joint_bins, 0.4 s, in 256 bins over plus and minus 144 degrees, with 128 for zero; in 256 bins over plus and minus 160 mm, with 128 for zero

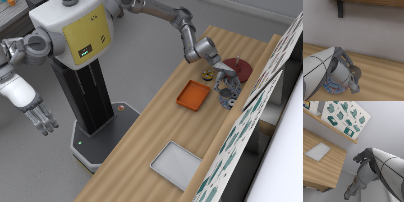R joints 59 116 -29 110 -71 76 -157, 443 -409 496, 0 0 -100, 100 0 0, 104, tips 9 -10 133, 25 112 135, 7 113 135, -11 113 131. L joints 19 52 -30 116 20 -62 103, 668 302 114, 37 -51 -78, -79 -62 3, 28, tips 15 -20 123, 17 -79 124, 7 -48 68, -11 -47 61. Torso joints 729. Base. Camera 1070 -522 1187, -46 41 -78, 73 68 -7

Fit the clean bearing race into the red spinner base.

128 128 128 128 128 128 128 255 128 128 128 128 128 128 128 128 128 128 128 128 120 139 135 129 139 139 123 32 128 128 128 128 128 128 128 128 128 128 128 128 128 128 128 128
